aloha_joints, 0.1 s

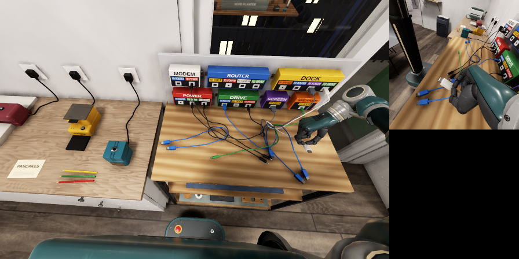R joints 59 63 -73 56 120 -99 -89, 427 -414 106, -41 3 -91, 6 100 1, 0, tips 18 40 106, 19 55 108, 7 45 63, -10 43 56, -22 42 51. Torso joints 758. Base. Head 3 57. Camera 123 -2 665, 54 3 -84, 5 -100 0
[1.031, 1.093, -1.275, 0.976, 2.096, -1.721, -1.554, 0.00, 0.018, 0.040, 0.106, 0.019, 0.055, 0.108, 0.007, 0.045, 0.063, -0.010, 0.043, 0.056, -0.022, 0.042, 0.051, 0.758, 0.000, 0.000, 0.000, 0.050, 1.001]

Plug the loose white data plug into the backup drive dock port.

[0.989, 1.155, -1.237, 1.074, 2.162, -1.602, -1.405, 0.00, 0.019, 0.047, 0.102, 0.020, 0.049, 0.104, 0.007, 0.045, 0.063, -0.011, 0.042, 0.056, -0.021, 0.041, 0.051, 0.758, 0.000, 0.000, 0.000, 0.048, 1.000]
